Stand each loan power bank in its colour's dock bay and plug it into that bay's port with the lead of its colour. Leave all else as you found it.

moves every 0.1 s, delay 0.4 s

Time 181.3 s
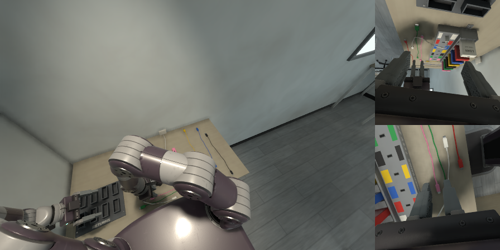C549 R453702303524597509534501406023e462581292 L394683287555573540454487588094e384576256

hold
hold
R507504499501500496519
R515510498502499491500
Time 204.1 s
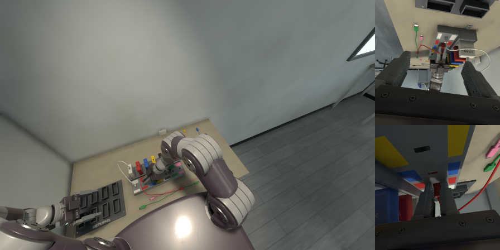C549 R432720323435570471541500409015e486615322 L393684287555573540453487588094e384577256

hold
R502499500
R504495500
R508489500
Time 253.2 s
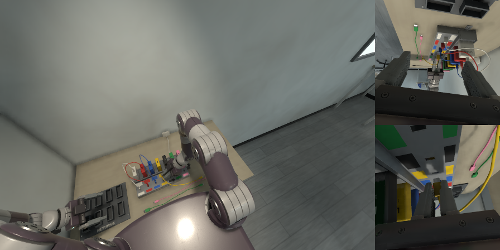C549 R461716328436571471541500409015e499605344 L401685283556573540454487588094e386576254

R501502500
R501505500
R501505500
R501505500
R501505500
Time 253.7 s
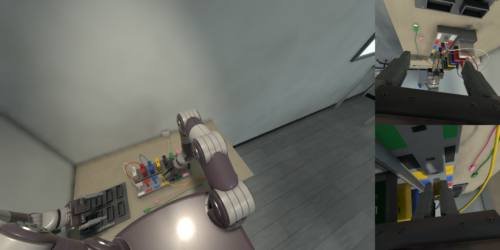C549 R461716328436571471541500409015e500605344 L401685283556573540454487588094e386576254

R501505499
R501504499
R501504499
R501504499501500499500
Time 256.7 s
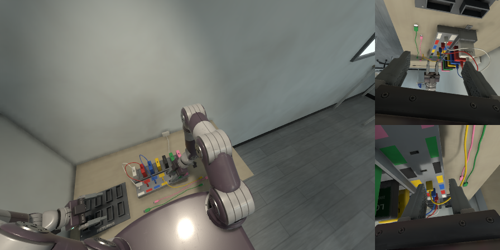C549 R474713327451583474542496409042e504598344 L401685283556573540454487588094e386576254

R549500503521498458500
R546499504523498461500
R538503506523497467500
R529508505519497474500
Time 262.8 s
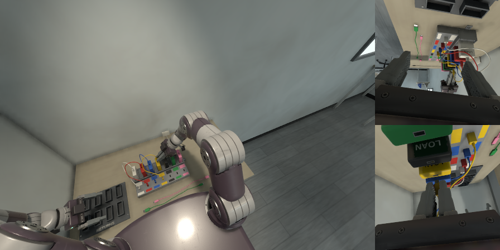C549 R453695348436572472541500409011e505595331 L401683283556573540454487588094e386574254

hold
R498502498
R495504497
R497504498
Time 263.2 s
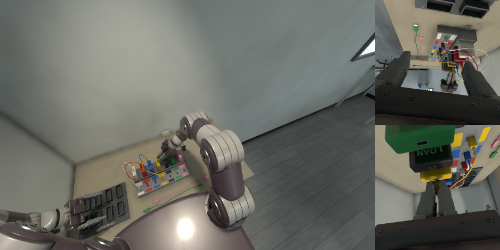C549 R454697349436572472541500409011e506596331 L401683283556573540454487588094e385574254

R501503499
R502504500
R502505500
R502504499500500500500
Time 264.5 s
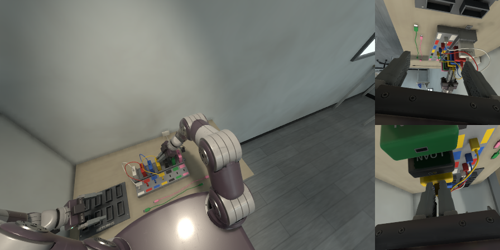C549 R452699349435571471541500409011e505599332 L401683283556573540454487588094e385574255

R501504499
R501501499500500498515
R502500499
hold
hold
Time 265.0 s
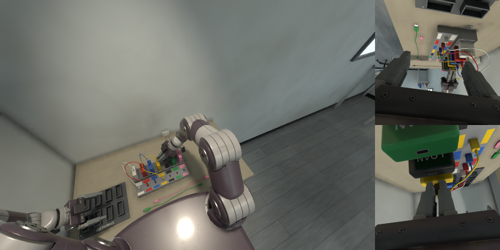C549 R452699349435570471541501409011e505600333 L400683284555573540454487588094e385574255

R502498499
R504493501
R508488504501500500520
R515482508505500501500
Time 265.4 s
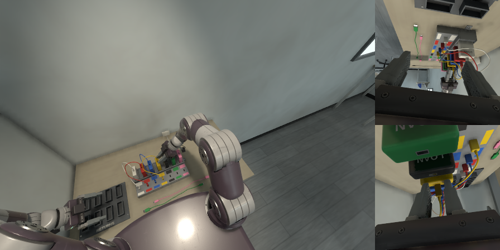C549 R453699348436571471541500409026e505599332 L401683283556573540454487588094e386574254

R523479512511499501500e517480490 Le499500500
R529483519522498502500
R534490525532497502500
R538496530539496500500
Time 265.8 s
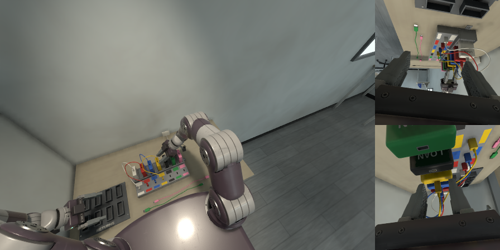C549 R455697349436571472541500409046e506597332 L401683283556573540454487588094e386574254

R540498533544495498500
R544499535545494494500e522503479
R549499537544495489500e519504488
R553499539541495485500e518505495
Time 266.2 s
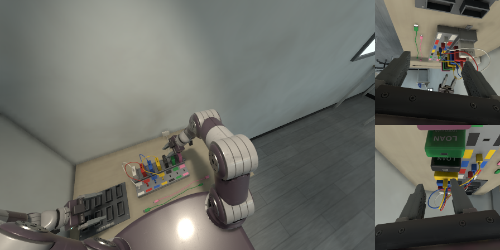C549 R466690358434575493543530415046e515589325 L401683283556573540454487588094e385574254

R555499539537495481500e518507500 Le500500500
R556498539532494478500e517505507
R556499537527494475500e517506511
R555501536522493474500e517505516
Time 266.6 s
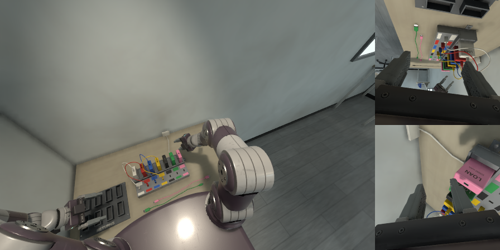C549 R485690373439570536553571453046e525590317 L400684283556573540453487588094e385575255

R553506534518492473500
R550516531514490473500
R547526528509488474500
R543534526506487476500
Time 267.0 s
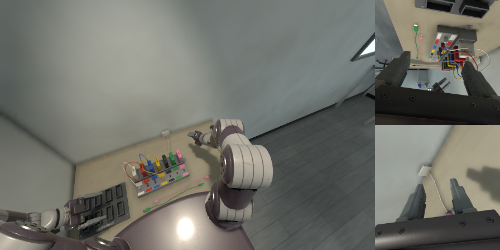C549 R508689390454563563578563494046e533592320 L400683283555573540453487588094e385574254

R539540523504486478500
R533542518502487483500
R526539514500489488500
R516530508500494493500
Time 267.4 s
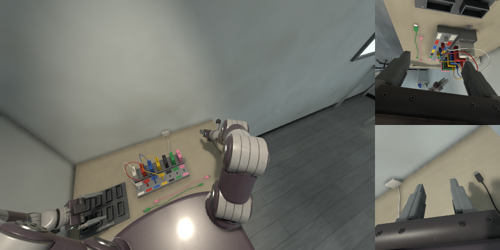C549 R529696404467564569594528519046e541601326 L400684283555573540453487588094e385574255

R507520502500498496500
R502509500
hold
hold
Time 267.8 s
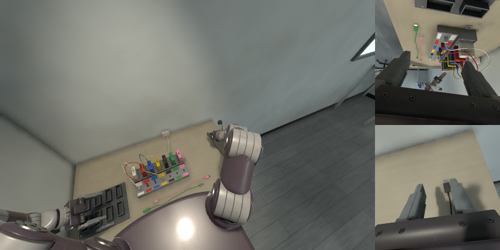C549 R543714412470570565592503539046e548618334 L400683283555573540453487588094e385574254

hold
hold
hold
hold
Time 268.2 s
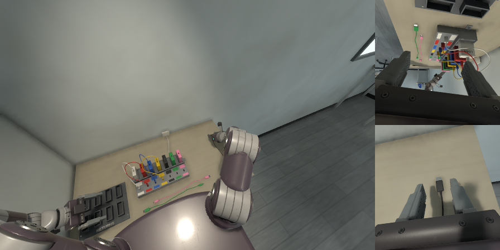C549 R545719413471571564591500541046e549623335 L401683283555573540454487588094e385574254

R500499498
hold
R500499499
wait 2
R499506504500500500479
R497513508
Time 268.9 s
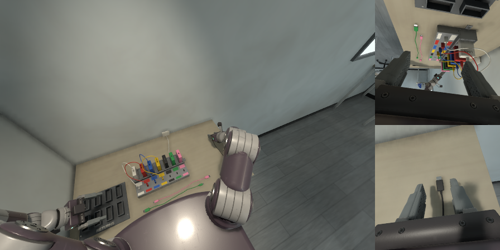C549 R545719413472571564591500541046e549623335 L400683283555573540454487588094e385574254

R497517509
R498517508501500500500
R499515504
R500510500
R500504499
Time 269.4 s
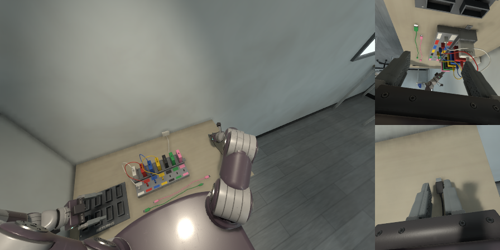C549 R544723415472571564591500541025e548627337 L400683283555573540454487588094e385574254

hold
R500502499
R500502499500500500475
hold
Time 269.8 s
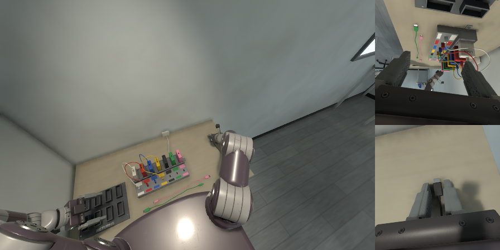C549 R543729417471570565591500541025e548634338 L401683283555573540454487588094e385574254

hold
hold
hold
hold
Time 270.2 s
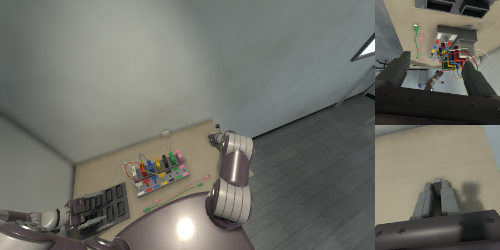C549 R543729417471570565591500541015e548635338 L401684283556573540454487588094e385574255

R501495499
R501487498499500501500
R500473493497502506500 Le503500499
R499462485495503512500
R498454475490505519500
R497451466485507526500
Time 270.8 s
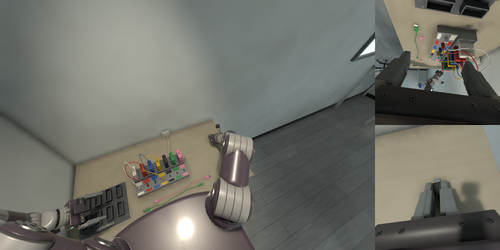C549 R544728417471570565591500541015e548634337 L400684283555573540454487588094e385574254

R497450462480508530500
R496451460477508531500
R497451458473508530500
R497452455469507528500
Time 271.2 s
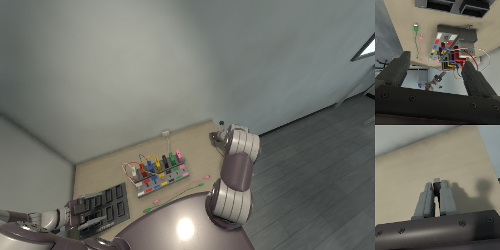C549 R543714411463570561592518535015e551617337 L401684283556573540454487588094e385575254

R497456451465507526500
R498460448463507525500
R498462446461506523500
R498464446459505520500
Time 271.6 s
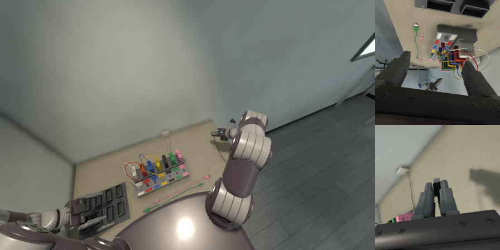C549 R542693395441566546577563508015e560596334 L400684283556573540454487588094e385575254

R497468447459504516500
R494474450461503512500
R484488456469501507500
R472503463477500502500
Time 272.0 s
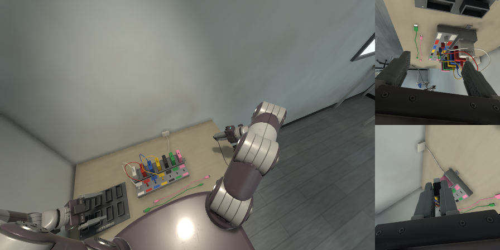C549 R541675373422559520548578461015e566583329 L400684283556573540454487588094e385575254

R462517469485500498500
R456527473491500495500
R455530476494500493500
R455531477494500492500
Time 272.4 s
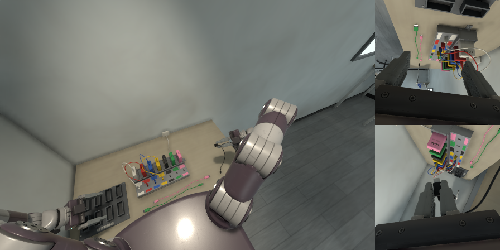C549 R537665353413548496533553422015e567578326 L400684283555573540454487588094e385575254

R456531479494500492500
R457531482494501492500
R457531486493501491500
R458531489492501490500
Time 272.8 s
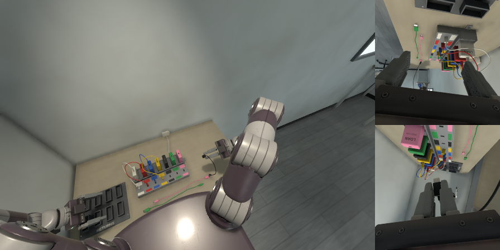C549 R519676341416552488535537414015e559579330 L400684283555573540454487588094e385575254

R458530491493500489500
R459530492493500490500
R462530495493501491500
R466529498495501492500
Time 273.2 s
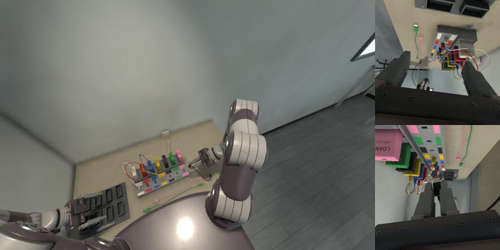C549 R500690333423561482539523411015e543586336 L400684283555573540454487588094e385575254

R473526503497501495500
R481523507498501498500
R489516508
R494510507
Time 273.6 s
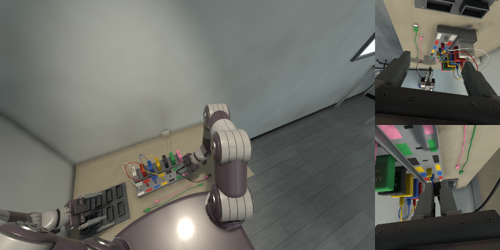C549 R482703330433569474541505409015e522594340 L401684283555573540454487588094e386575254

R498505504501500500500
R500501501
hold
hold
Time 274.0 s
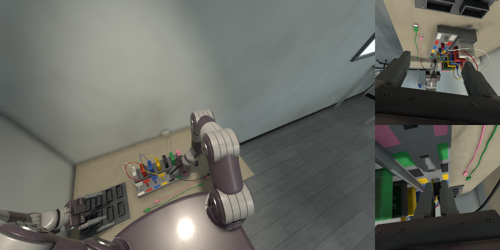C549 R473713332436571471541500409015e513603342 L401684283555573540453487588094e386575254

hold
hold
R501502500
R501504500
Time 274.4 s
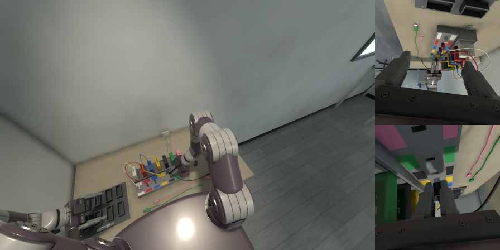C549 R472715333436571472541500409015e512605342 L401684283556573540454487588094e386575254

R501505500
R501505500
R501505499
R500504499
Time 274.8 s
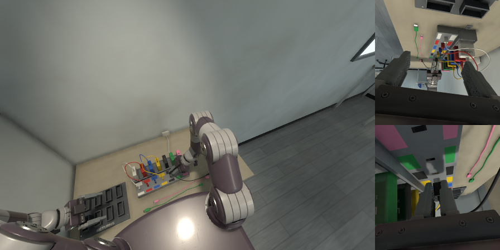C549 R472715333436571472541500409015e512605342 L401684283556573540454487588094e386575254

R501504499
R501505499
hold
hold
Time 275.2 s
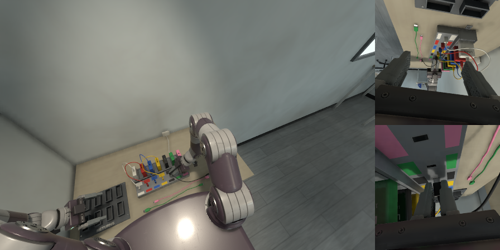C549 R472718333436571472541500409015e512608342 L401684283556573540454487588094e386575254

R500505499
R500507499
R500508499
R501508499
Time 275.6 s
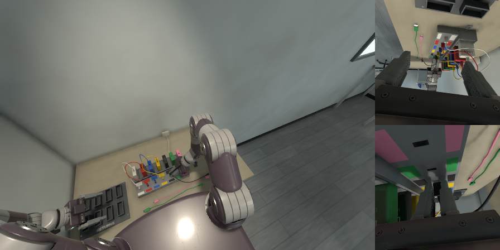C549 R472719334435571472541501409015e512609343 L401684283555573540454487588094e385575254

R501507499
hold
hold
R501504499
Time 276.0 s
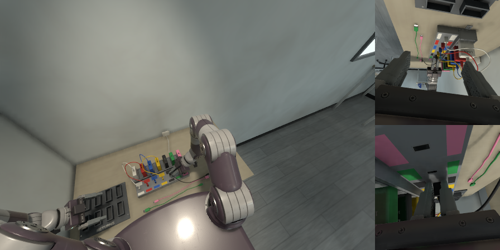C549 R472720334435570471541501409015e512610343 L400684283555573540454487588094e385575255

R501501499501500497515
R501500499
hold
R501499499
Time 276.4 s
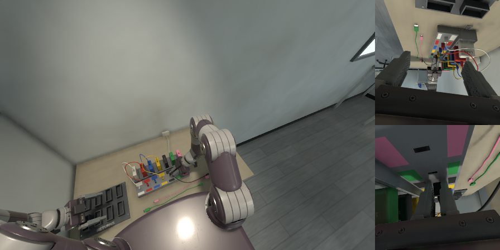C549 R472720334434570471541501409015e512611344 L401684284556573540454487588094e385575255

R501498499
R504494500
R509489500
R518483498500500498500
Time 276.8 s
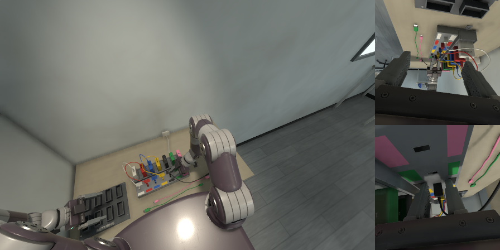C549 R472720333436571472541500409030e512610342 L401684283556573540454487588094e386575254

R526480495501499493512
R536487494505497483500
R543496494508496473500
R547503497511495464500
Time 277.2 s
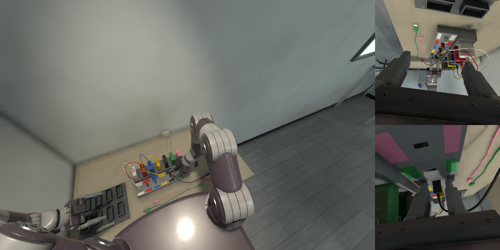C549 R474718333436572472541500409030e513607342 L401684283556573540454487588094e386575254

R549505501515494459500
R550504505519494458500
R550503505521494458500
R550501505524493459500e459516475 Le499500500
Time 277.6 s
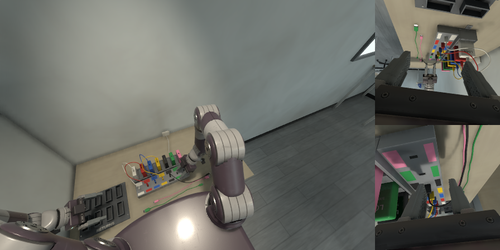C549 R488712332456586476543497410042e515593340 L401684283556573540454487588094e385575254

R548499506526492462500
R540503507524492469500
R531508505520494476500
R519511502513496485500
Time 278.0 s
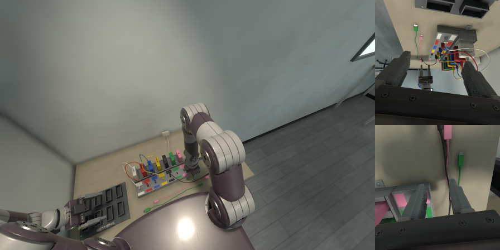C549 R510714333515599500547493412042e502588331 L401684283556573540454487588094e386575254

R509511501507498493500
R504507500
hold
R502500499500499500500
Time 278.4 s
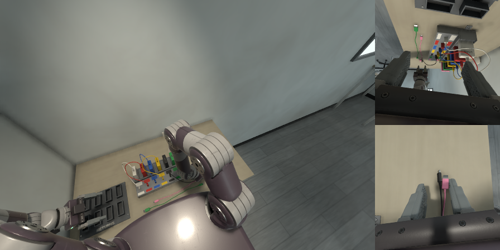C549 R527716336555577534554498416042e489603323 L401683283555573540454487588094e386574255

hold
hold
hold
hold
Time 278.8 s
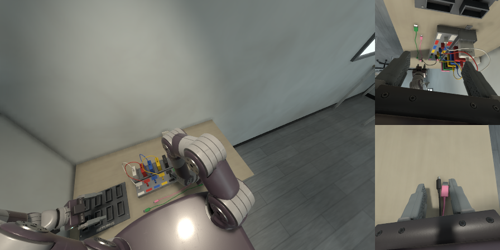C549 R529719336559571539556500417042e487609321 L401683283556573540454487588094e386574254

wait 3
R498507498500504500474
R494515497500508500500
R492518498501509501500
R493518498500507501500
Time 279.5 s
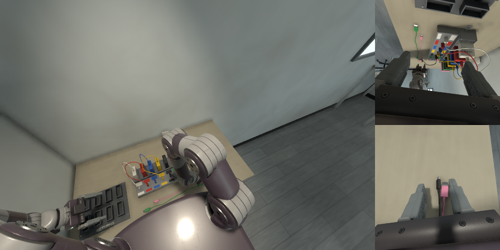C549 R529719337559571540556500417042e487610321 L401683283556573540454487588094e386574254

R497515498500504500500
R500510498
R501505499500500501500
R501505499500500502485
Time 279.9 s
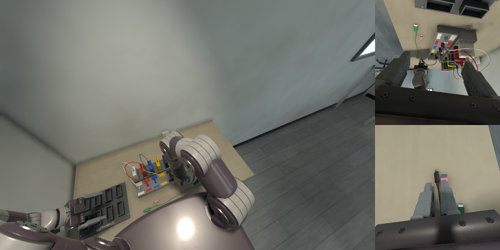C549 R526725336562571534547500412016e485615321 L401684283556573540453487588094e386574254

hold
hold
hold
R499502504
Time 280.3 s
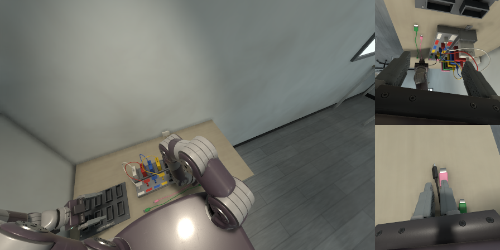C549 R526728336564570532545500411015e483619322 L401684283556573540453487588094e386574255

R499499505
R496498509500499501500
R494498514
R493500515
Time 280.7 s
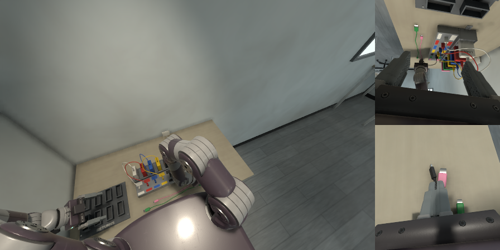C549 R526728335564570532545500411002e483619322 L401684284556573540454487588094e386574255

R495503511
R498503506
hold
hold
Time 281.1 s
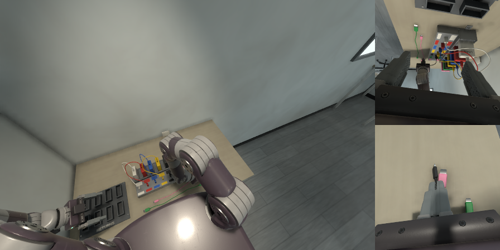C549 R524727339563570532545500411002e484618323 L401683283556573540454487588094e386574255

hold
hold
R501502502500500501520
hold
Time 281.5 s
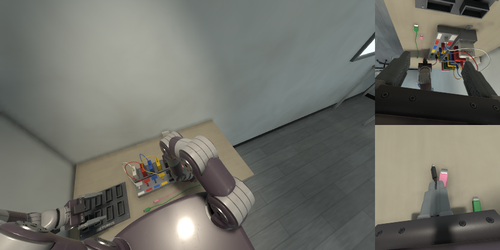C549 R523728341564570532545500411002e484618324 L401683284556573540453487588094e386574255

hold
hold
R503500498
R503496499
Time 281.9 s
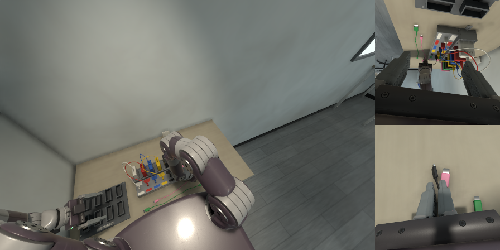C549 R522728342564570532545500411021e484618324 L401683284556573540454487588094e386574255

R505490500500500501521
R507483502
R508481502
R508484502
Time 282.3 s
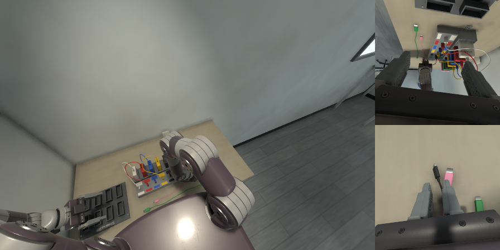C549 R522727341563570532545500411022e484618324 L401683283556573540454487588094e386574255

R507489502
R504495501500500499500
hold
hold
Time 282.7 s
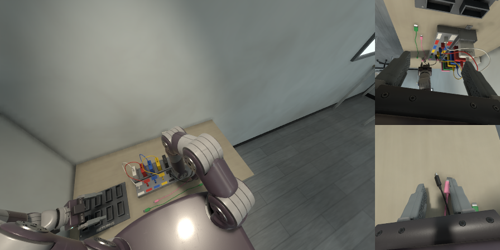C549 R525721342563571532545500411042e486611325 L401683283556573540454487588094e386574254

hold
R506505503500496500476
R512510507500491500500
R516513509500488500500
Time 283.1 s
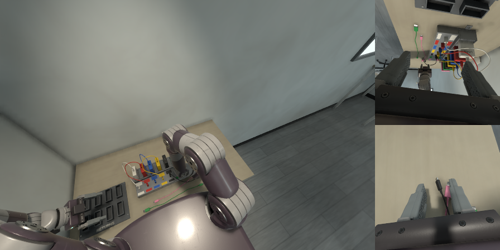C549 R526719343563571532545500411042e487609326 L401683283556573540454487588094e386574254

R516514510501488501500
R511512506501492501500
R505510502
R502509500500499500500
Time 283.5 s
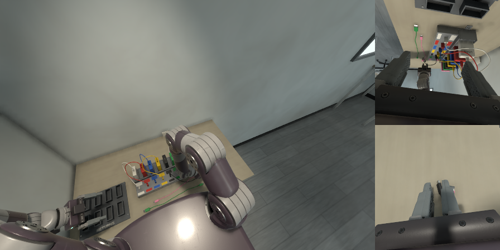C549 R529722345560571537553499415018e490611327 L401683283556573540454487588094e386574254

R501508499
hold
R501503499500499501481
hold
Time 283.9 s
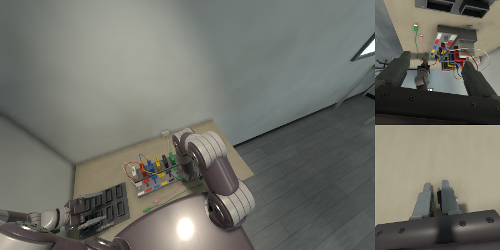C549 R532727347556571543561500420018e495617328 L401683283555573540454487588094e385574254

R499503502500500501500
hold
R499502502
R497500505
